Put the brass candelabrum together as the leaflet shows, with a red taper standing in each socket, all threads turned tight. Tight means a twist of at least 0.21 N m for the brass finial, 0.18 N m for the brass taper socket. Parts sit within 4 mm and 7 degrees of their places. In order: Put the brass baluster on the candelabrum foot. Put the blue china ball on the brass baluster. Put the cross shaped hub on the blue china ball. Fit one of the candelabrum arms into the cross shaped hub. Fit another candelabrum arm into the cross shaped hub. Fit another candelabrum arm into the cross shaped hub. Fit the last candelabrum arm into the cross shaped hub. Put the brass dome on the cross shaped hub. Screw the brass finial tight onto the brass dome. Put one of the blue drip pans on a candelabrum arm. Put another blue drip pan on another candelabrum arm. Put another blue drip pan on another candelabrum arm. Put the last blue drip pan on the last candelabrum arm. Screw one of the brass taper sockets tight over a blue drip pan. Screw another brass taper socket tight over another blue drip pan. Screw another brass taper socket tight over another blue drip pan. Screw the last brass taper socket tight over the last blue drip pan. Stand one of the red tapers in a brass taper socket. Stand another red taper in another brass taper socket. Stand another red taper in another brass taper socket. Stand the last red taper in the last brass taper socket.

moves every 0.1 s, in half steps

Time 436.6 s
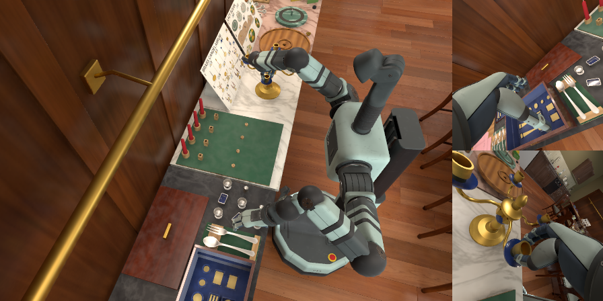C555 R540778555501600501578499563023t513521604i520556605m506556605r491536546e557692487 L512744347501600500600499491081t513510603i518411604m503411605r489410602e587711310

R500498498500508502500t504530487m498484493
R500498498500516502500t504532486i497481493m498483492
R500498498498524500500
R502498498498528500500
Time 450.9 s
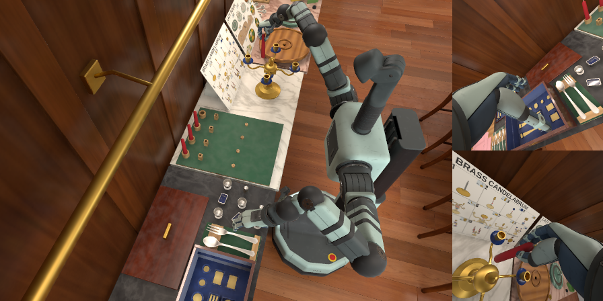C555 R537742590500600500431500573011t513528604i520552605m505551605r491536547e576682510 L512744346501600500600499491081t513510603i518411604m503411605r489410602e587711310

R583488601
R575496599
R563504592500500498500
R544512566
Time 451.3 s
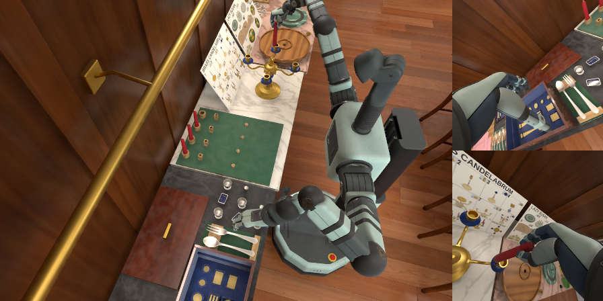C555 R553741612501600499431501573011t513528604i520552605m505551605r491536547e590688530 L512744347501600500600499491081t513510603i518411604m503411605r489410602e587711310

R524516540
R510508516
hold
hold
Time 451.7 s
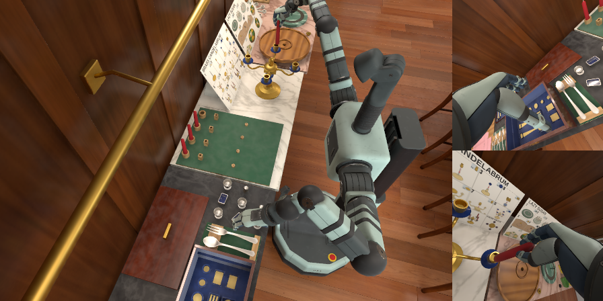C555 R556743617501600499431501572011t513528604i520552605m505551605r491536547e593692536 L512744347501600499600499491081t513510603i518411604m503411605r489410602e587711311

hold
Rt500511497i499493498
hold
hold
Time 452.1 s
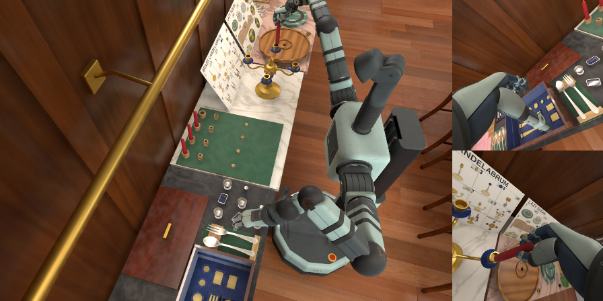C555 R556743617501600500431501573011t513528605i520552605m505551605r491536547e593692536 L512744347501600499600499491081t513510603i518411604m503411605r489410602e587711310

hold
R500498498
R498498496
hold
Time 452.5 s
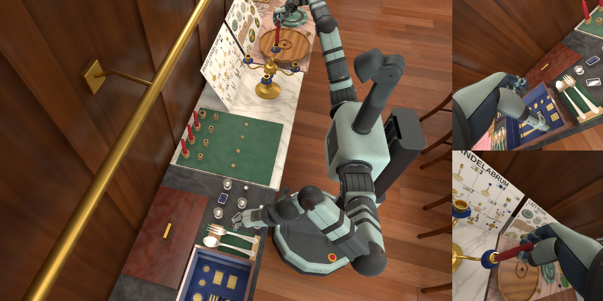C555 R555743617501600500431501573011t513528605i520551605m505551605r491536547e593692535 L512744347501600499600499491081t513510603i518411604m503411605r489410602e587711310

hold
hold
R504500498500500502500
R504504498498500504500
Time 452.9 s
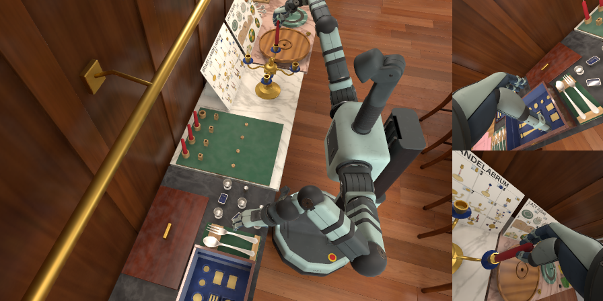C555 R555743617500600500431500573011t513528605i520551605m505551605r491536547e593692535 L512744347501600499600499491081t513510603i518411604m503411605r489410602e587711310

R504506498496500504500
R504508498496500504500
R504510498
R504510498
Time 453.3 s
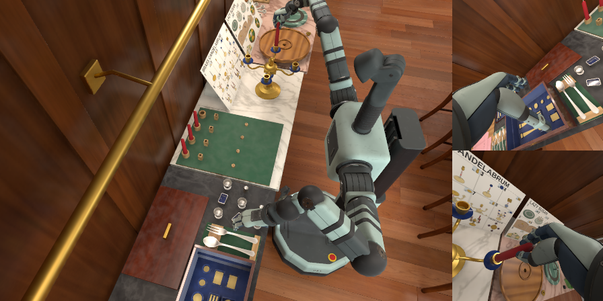C555 R556746617498600497431500573011t513528605i520551605m505551605r491536547e594693536 L512744347501600499600499491081t513510603i518411604m503411605r489410602e587711310

R502508498
R502508498
R502508498
R502508498
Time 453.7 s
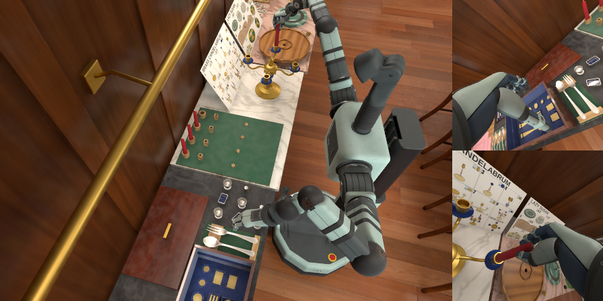C555 R556748617498600497431500573011t513528605i520551605m505551605r491536547e593693536 L512744347501600499600499491081t513510603i518411604m503411605r489410602e587711311

R502510498
R502510498
R502508498
R502508498
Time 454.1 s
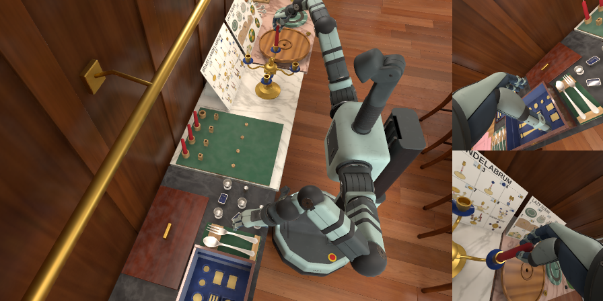C555 R556750617498600497431500573011t513528605i520551605m505551605r491536547e592693537 L512744347501600499600499491081t513510603i518411604m503411605r489410602e587711311

R502506498
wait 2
Rt500507498i499496499m500497499
R502498500t500501500i500499500m500499500
Rt500499500i500501500m500501500
hold
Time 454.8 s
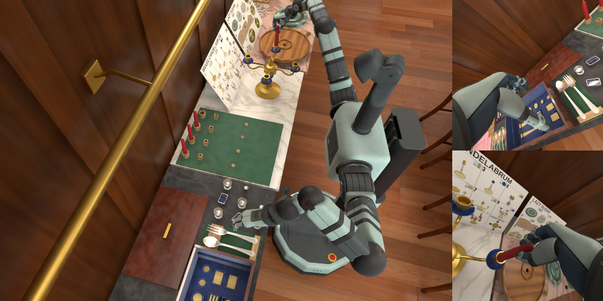C555 R556751617498600497431500573014t513526605i520552606m505552605r491536547e592694537 L512744347501600500600499491081t513510603i518411604m503411605r489410602e587711310

Rt500499500i500501500m500501500
Ri500501500m500502500
Rt500496500i500505500m500505500
Rt500492500i500508500m500508500r500499504
Ri500506500r500498505
Rm501503500r500498506
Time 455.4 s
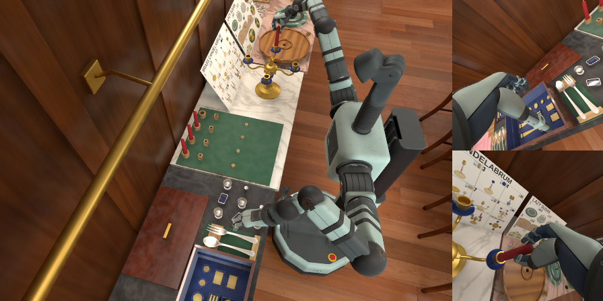C555 R556751617498600497431500573028t512519605i520560606m505560605r491535550e592694537 L512744347501600499600499491081t513510603i518411604m503411605r489410602e587711311

Rr500499504
R502494498r500500503
R504480498
R504464498
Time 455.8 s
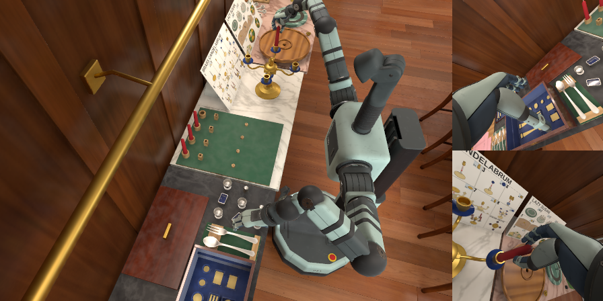C555 R556749617498600497431501573030t512518605i520560606m506560605r491534555e593693537 L512744347501600499600499491081t513510603i518411604m503411605r489410602e587711311

R502448500
R498442496
R486456482
R466476464e472484474
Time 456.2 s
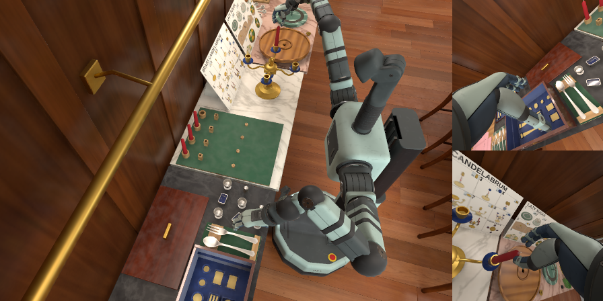C555 R554739616498600497431500573030t512518605i520560606m506560605r491534555e595691535 L512744347501600499600499491081t513510603i518411604m503411605r489410602e587711310

R440498440500498500500e446478452
R419514423500496500500e430476437
R413524415500494500500
R415528415
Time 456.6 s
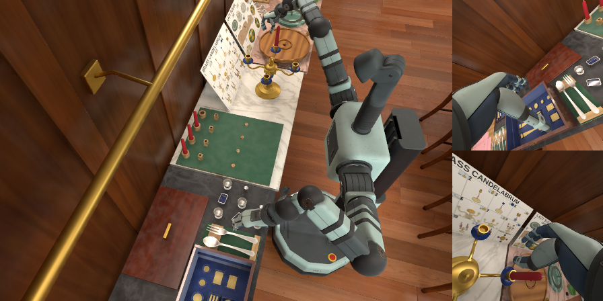C555 R538742600498600497429501571030t512518605i520560606m506560605r491534555e581686523 L511744347501600499600499491081t513510603i518411604m503411605r489410602e587711311

R417532417502496500500
R417534417502496500500
R415536419500496500500
R415538419500496500500
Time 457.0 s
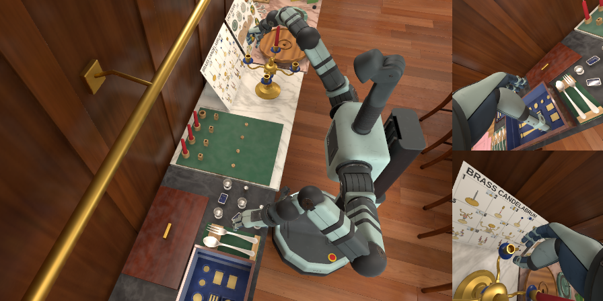C555 R520750582498600498427500569030t512518605i520560606m506560605r491534555e568687508 L512744346501600500600499491081t513510603i518411604m503411605r489410602e587711310

R417538419500496500500
R417538419500496500500
R417538421500496500500
R417540421500496500500
